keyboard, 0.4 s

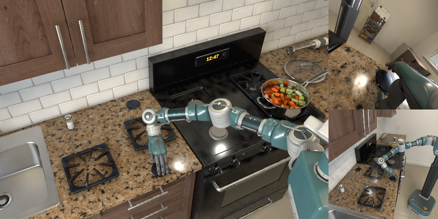R -13 1152 836, 2 98 -18, 26 -17 -95, 91, tips 16 16 107, 23 123 116, 4 120 123, -14 118 117, -21 39 60. Base. Camera 1166, 0 70 72, 100 0 0

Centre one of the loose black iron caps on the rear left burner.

> f9 x1
